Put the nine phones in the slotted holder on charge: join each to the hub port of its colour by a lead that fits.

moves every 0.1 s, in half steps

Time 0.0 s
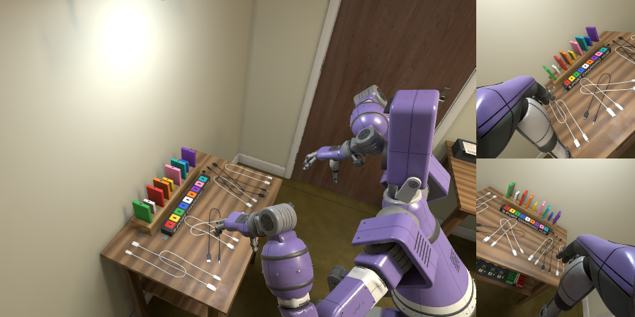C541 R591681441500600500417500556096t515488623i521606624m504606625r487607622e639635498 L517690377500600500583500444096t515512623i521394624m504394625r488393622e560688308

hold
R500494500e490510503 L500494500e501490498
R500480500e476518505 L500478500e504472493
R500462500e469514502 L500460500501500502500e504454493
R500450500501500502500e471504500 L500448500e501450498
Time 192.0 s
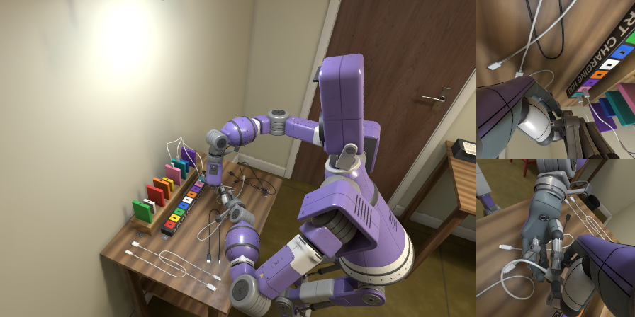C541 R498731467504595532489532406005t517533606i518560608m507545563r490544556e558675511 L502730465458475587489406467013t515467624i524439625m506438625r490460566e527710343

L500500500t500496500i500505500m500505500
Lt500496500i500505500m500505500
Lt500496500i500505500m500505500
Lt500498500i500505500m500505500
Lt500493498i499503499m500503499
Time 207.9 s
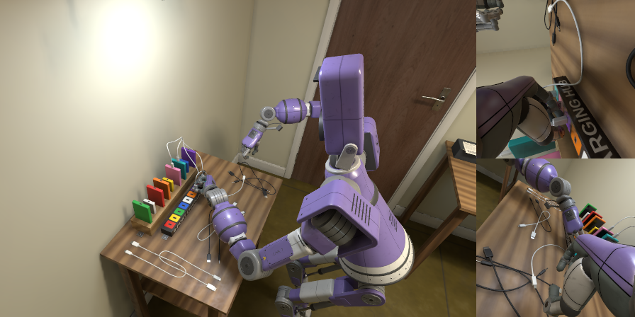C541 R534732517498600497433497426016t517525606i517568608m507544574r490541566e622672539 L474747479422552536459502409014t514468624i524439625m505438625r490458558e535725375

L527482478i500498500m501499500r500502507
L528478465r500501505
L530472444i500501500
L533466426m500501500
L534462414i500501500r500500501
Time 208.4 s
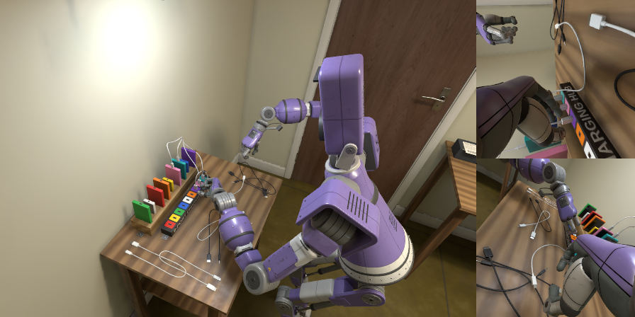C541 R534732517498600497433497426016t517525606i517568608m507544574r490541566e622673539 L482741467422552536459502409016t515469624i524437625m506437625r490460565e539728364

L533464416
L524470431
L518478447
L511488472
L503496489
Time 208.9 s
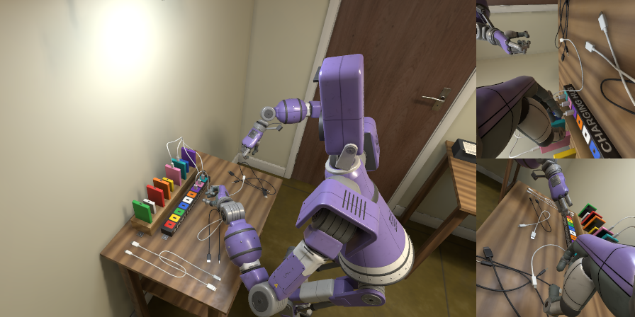C541 R534732517498600497433497426016t517525606i517568608m507544574r490541566e622673539 L488734452422552536459502409016t515469624i524438625m506438625r490460566e542725348

hold
hold
hold
B500496500
B500489500
B499480500
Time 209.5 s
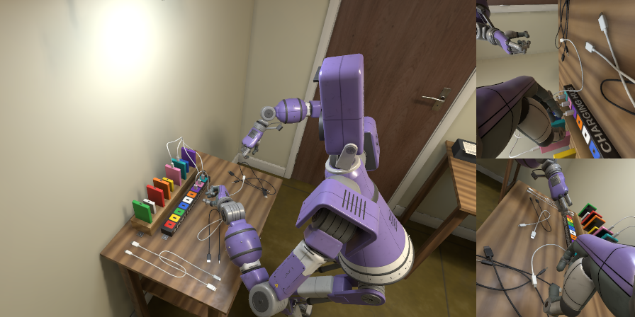C541 R535731518498600498433497426016t517525606i517568608m507544574r490541566e622673541 L489734453422552536459502409016t515469624i524438625m506438625r490460566e543725349

B499474501
B499469501
B499466501
B499466500
B499468500
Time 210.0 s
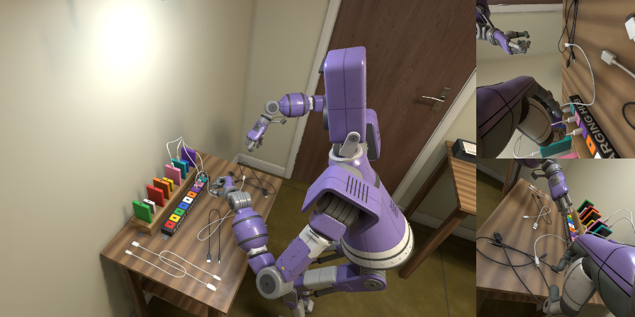C541 R541732532498600497433497426016t517525606i517568608m507544574r490541566e629673555 L495734467422552536459502409016t515469624i524438625m506438625r490460566e549725363

B499472500
B499478501
B500486501
B500494500
hold
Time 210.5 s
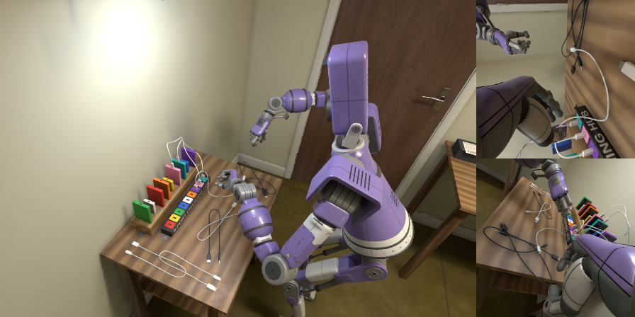C541 R545732542498600497433497426016t517525606i517568608m507544574r490541566e632673564 L499734476422552535459501409016t515469624i524438625m506438625r490460566e554725372

hold
hold
hold
hold
hold
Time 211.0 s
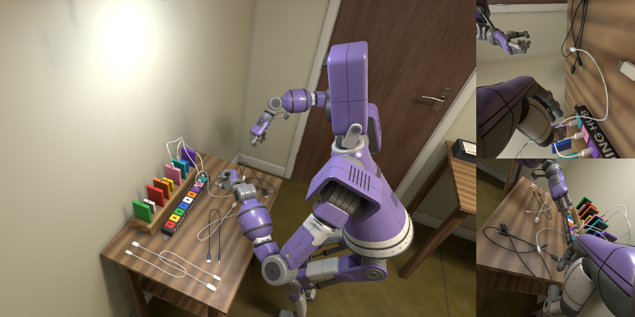C541 R545732541498600497433497426016t517525606i517568608m507544574r490541566e632673564 L499734476422552536459502409016t515469624i524438625m506438625r490460566e554725372

R495502489500510500500t500502500i500497500 L506500500497504511500t500502500i500499500m500498500
R488508479500522500500i500498499 L511502503492510523500
R481514464500538500500t500507498i501493497m500500498r500500498 L518502505488514532500
R477516455500548500500t500501500i500499500m499500500r500499500 L520502505486518539500
R472518445500556500500t501504499i501495499m500500499r500500499 L524504506482520547500
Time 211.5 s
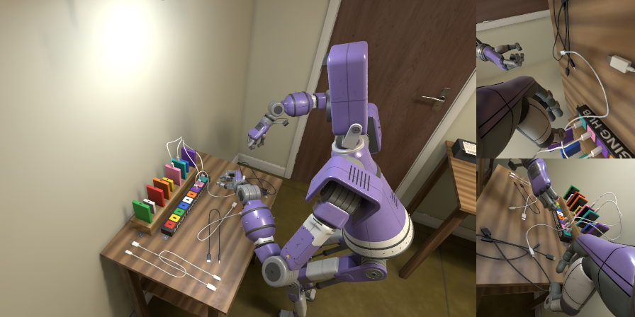C541 R542734535498600498417497444009t517530605i518563606m506544573r490540565e633673564 L502734477416538540452485413019t515471624i524437625m506436625r490460566e554725370

R469518442500560500500t500498501i499502501m500500502r500500501 L524504506481522551500
R468520438500562500500t500499501m500500501 L527504507480524555500
R467522441501562502500r500500501 L526504505480526555500
R465534443501560502500 L524504506482524553500
R468548447501554502500 L524504506482524553500
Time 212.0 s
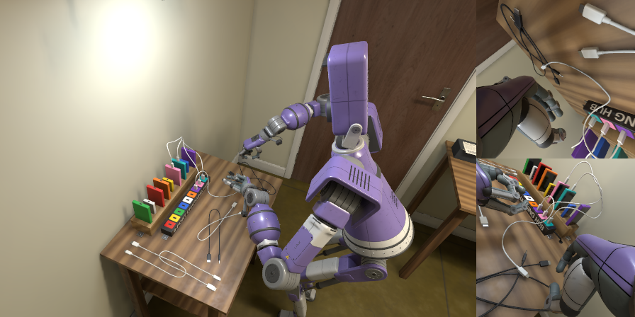C541 R534740519497600500400497492011t517529607i517565607m506544574r490540566e623682562 L509733479416505554452448429019t515471624i524437625m506436625r490460566e554722366

R476552459501538502500 L523504506482524553500
R484546473501524502500 L523502506480524553500
R492530488 L522504504480524553500
L523502506480524555500
L520502505482524553500
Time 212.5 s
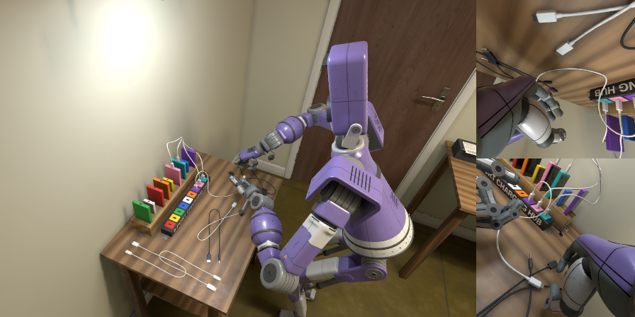C541 R530749513497600500401497512011t517529607i517565607m506544574r490540566e615692557 L515733481433479571472418450019t515471624i524437625m506436625r490460566e551719363

L520502505482524553500
L520502505482522549500
L518500503483518544500
L514498504487516537500
L509500504489512528500
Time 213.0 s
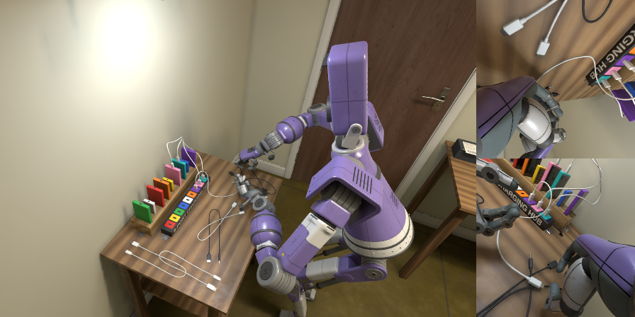C541 R530749513497600500401497512011t517529607i517565607m506544574r490540566e615692557 L521733483458468585501406466019t515471624i524437625m506436625r490460566e548716362

L505500503494508516500
hold
hold
hold
R498514494e493502498
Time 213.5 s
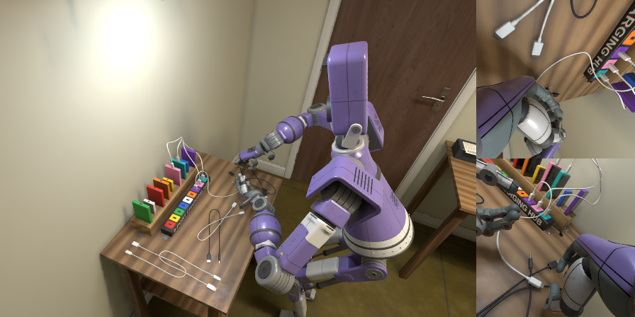C541 R530749513496600500401496512011t517529607i517565607m506544574r490540566e615692557 L522733483464468588506405468019t515471624i524437625m506436625r490460566e547715362

R497530488
R496542485
R496546487
R497538490
R498528494500498500500
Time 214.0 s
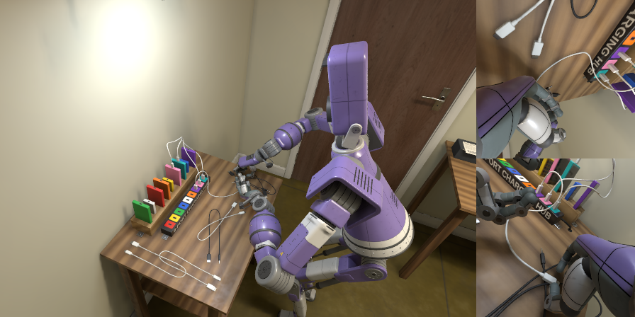C541 R530759510497600500401497512011t517529607i517565607m506544574r490540566e613696555 L521733483464468587506405468019t515471624i524437625m506436625r490460566e547715362

R499520498
R500516500
R500510500
hold
R500500500
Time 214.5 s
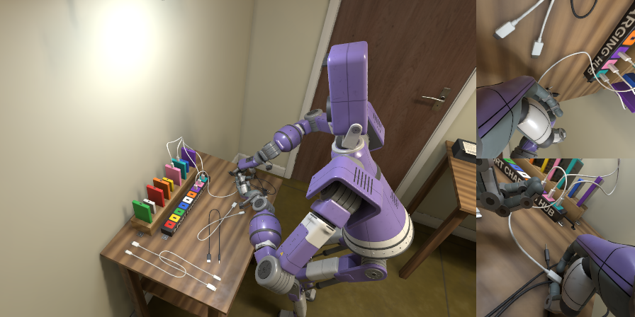C541 R529762510497600500401497511011t517529607i517565607m506544574r490540566e613698554 L521733483464468587506406468019t515471624i524437625m506436625r490460566e547715362

hold
hold
hold
Rt500503500i500498501
Rt500505500i500496501
Ri501495500
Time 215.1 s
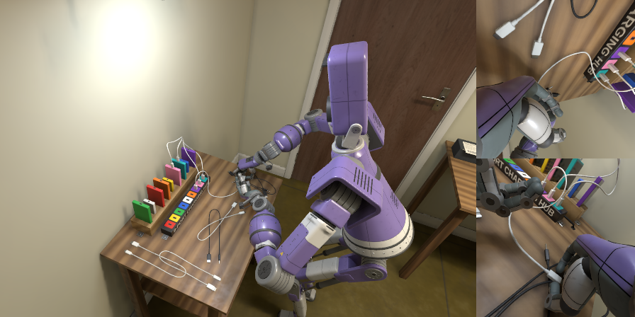C541 R530762510497600500401497511008t517531607i518564608m506544574r490540566e613698554 L522733483464468587506406468019t515471624i524437625m506436625r490460566e547715362

Ri501494500
Ri501494500
Rt500501500i500495500
Rt500498499i500499499
Rt501503498i501496498m500500499r500500499
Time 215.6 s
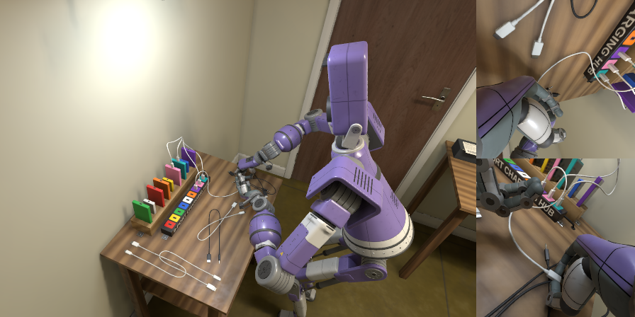C541 R530762510497600500401497511003t517533607i518558609m506544574r490540566e613698554 L522733483464468587506406468019t515471624i524437625m506436625r490460566e547715362

Rt501507497i502493496m500500497r500500497
Rt501508497i502492496
Ri501492496m500500497r500500497
Rt501508496m500500497r500500497
Rm500500497
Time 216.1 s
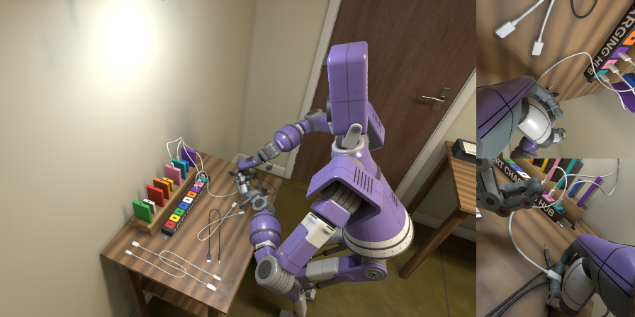C541 R530762510497600500401497511001t518534606i519556608m506544570r490540562e613698554 L522733483464468587506406468019t515471624i524437625m506436625r490460566e547715362

Ri501492496m500500497r500500497
hold
R500498500t501509496i502490495m500500497r500501497
R500486500t501513494i502487493m500500497
R500472500t501513493i502487492m500500497r500501498
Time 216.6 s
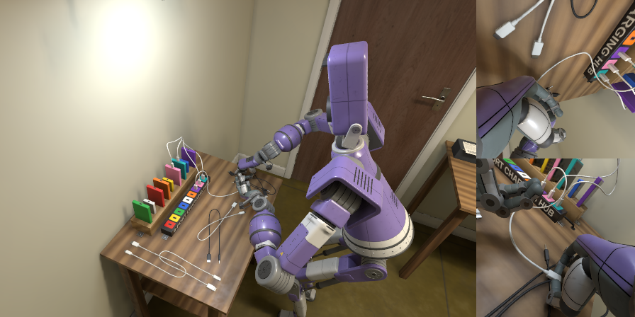C541 R530761510497600500401497511000t517534606i520555608m506544565r490541558e613698554 L521733483464468587506406468019t515471624i524437625m506436625r490460566e547715362

R498462499500496500500t502514493i501487492m500501498r500501499
R497456497500492500500r500501499
R492440494500480500500m500501499r500501499e492462517
R489428491500468500500e489448520
R482436486500456500500e486452516
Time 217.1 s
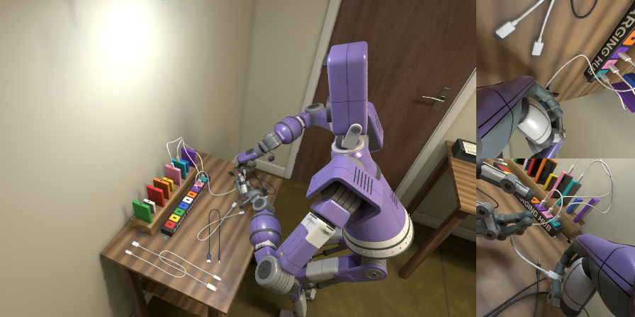C541 R528748509496600500400496498000t517535606i519555608m506545563r490543556e612690558 L522733483464468587506406468019t515471624i524437625m506436625r490460566e547715362

R478456481500446500500
R476478480500442500500
R473484478500438500500 L500500500
R475490478501440498500
R475488478501440498500
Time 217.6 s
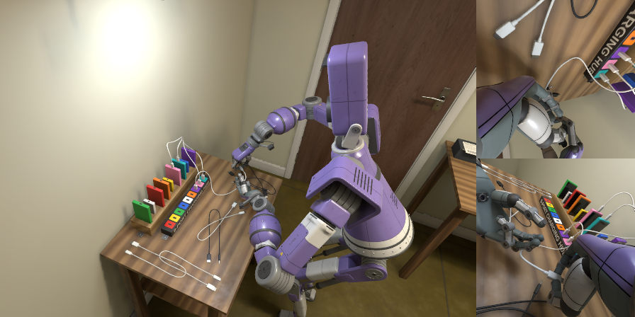C541 R522741504497600499414497450000t517535606i519555608m506545563r490543556e605683558 L522733483464468587506405468019t515471624i524437625m506436625r490460566e547715362

R475488478505440496500
R475488478508440498500
R477488477512442497500
R475484478515442496500
R476484475519442493500e427480462
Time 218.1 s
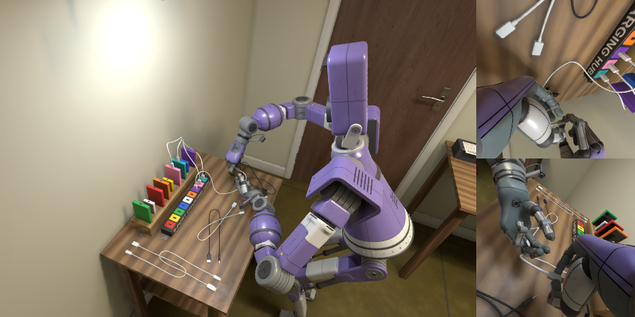C541 R516737498499600507450505414000t517535606i519555608m506545563r490543556e590681552 L522733483464468587506405468019t515471624i524437625m506436625r490460566e547715362

R476484475521444492500
R477484477523444494500
R479484477523444494500
R479484479521446494500
R482486480519452495500
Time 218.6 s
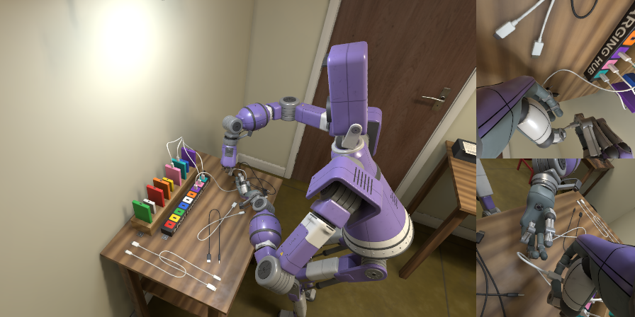C541 R510733493497597524497524403000t517535606i519555608m506545563r490543556e573675540 L522733483464468587506406468019t515471624i524437625m506436625r490460566e547715362

R485490483515462496500
R489492489512472497500
hold
hold
R500500500500500500500
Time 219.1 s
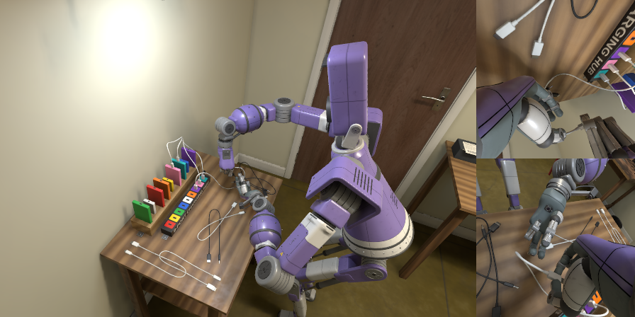C541 R508731491494595532517532407000t517535606i519555608m506545563r490543556e566673533 L522733483464468587506406468019t515471624i524437625m506436625r490460566e547715362

hold
hold
L499498504502492499500t500503500i500496500m500497500
L497498511506482498500e538540523
L496496522510470497500
Rt501513493 L492496525512462497500
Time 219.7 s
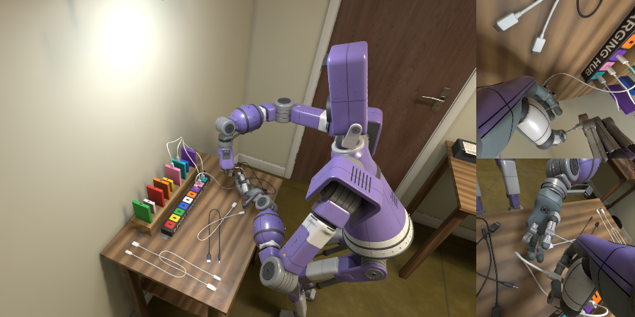C541 R508731491494595532518532407000t517535606i519555608m506545563r490543556e566673533 L521732485454465582509407465025t515473624i524433625m506433625r490460566e553722366

L493494527512460497500
L492494523512464497500
L484492517508474498500
L475492513504486499500
L469492509502494499500
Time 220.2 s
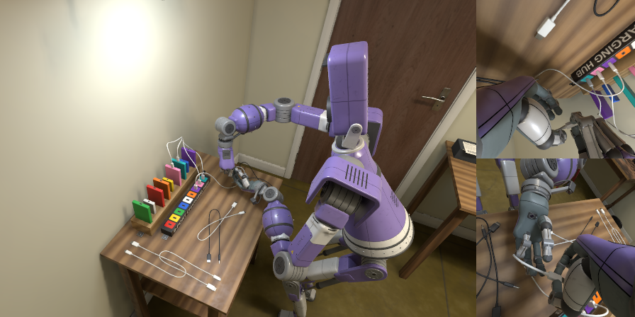C541 R508731491494595532517532407000t515535606i519555608m506545563r490543556e566673533 L516730490434461565517409462026t515473624i524433625m506433625r490460566e564733379

L471492506t500499501i500502500m500503500
L482494503t500496501i500504500m500505500
L492498502i500504500m500505500
Lt500494500i500504500m500505500
Lt500494500i500505500m500505500
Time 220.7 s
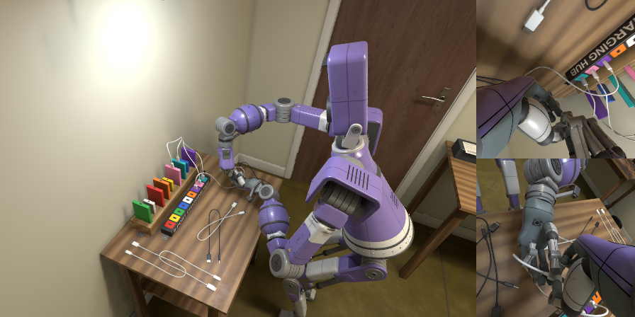C541 R508731491494595532517532407000t515535606i519555608m506545563r490543556e566673533 L512729491434461564517409461016t515469625i524437625m506438625r490460566e562732381

Lt500494500m500505500
Lt500494500i500505500m500505500
Lt500499499i500505500m500505500
Li500505500m500506500
L500500500t501494498i500502499m500502499
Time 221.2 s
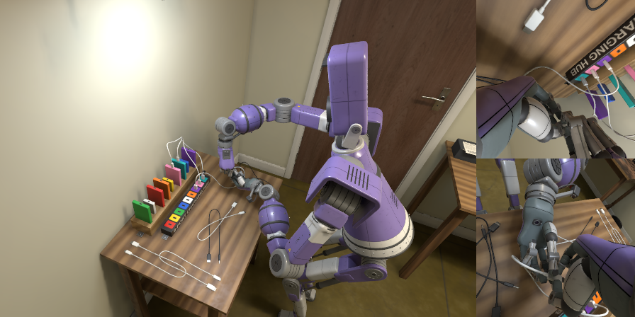C541 R508731491494595531517532407000t515535606i519555608m506545563r490543556e566673533 L512729491434461564517409461006t515466625i524443626m506446626r490460566e562732381

Lt502483495i499505498m500504497r500500498
Lt503474491i498508496m499507495r500500497
Lt503474490i497511496m499510494
Lm499511494r500500497
R500500500 Lr500500497
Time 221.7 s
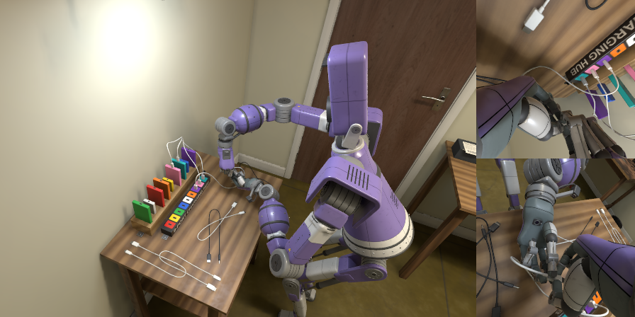C541 R508731491494595532517532407000t515535606i519555608m506545563r490543556e566673533 L512729491434461564517409461002t515461624i523443625m506445625r490460563e562732381

Li499511495
Lr500500497
Rt503510495i502490494 Lt503476490
Rt501504498i501496498 Lr500499497
Rt500499500i499500500
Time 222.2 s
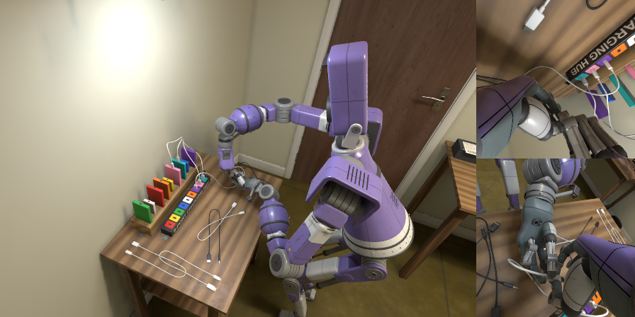C541 R507731491494595531517532407001t516535606i522555608m506545563r490543556e566673533 L512729491434461564517409461001t515461624i524444625m506445625r490460558e562732381

Rt499499500i497501500 Lr500499498
Rt500498500i499501500 Lr500499499
Rt500498499i499502499 Lr500499499
Rt500494499i499507499m500499502r500499502 Lr500499499
Rt501493499i498511499m500499505r500499505 Lr500499499
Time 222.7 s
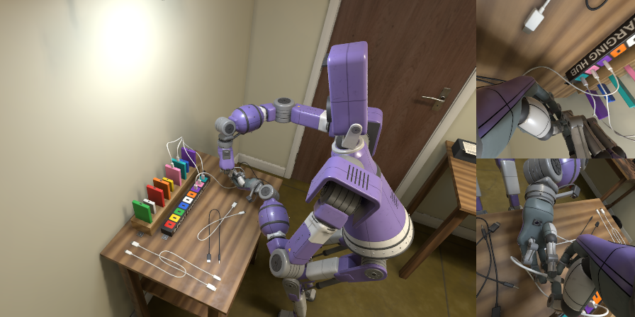C541 R508731491494595532517532407007t515531606i519560608m506545563r490542556e566673533 L512729491434461564517409461001t515460624i524444625m506444625r490458556e562732381

Rt501496500m500498507r500498506
Rt502500500i499503500m500499507r500498506
Rm500500506r500499505
Rt501501501
R499498498r500500502
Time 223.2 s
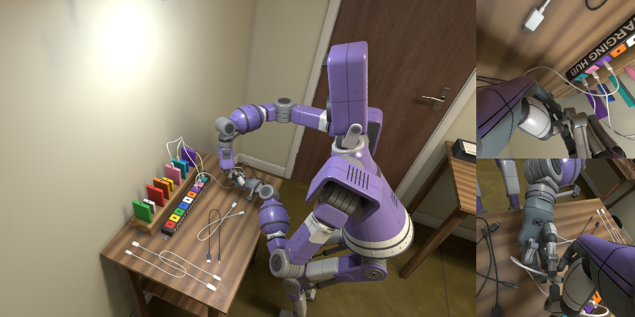C541 R508731491494595532517532407013t517527606i517567607m506543573r490540565e566673533 L512729491434461564517409461001t515460624i524444625m506444625r490457556e562732381

R496490495m500500501
R490480494
R485470500
R486464510e493474496
R486460518
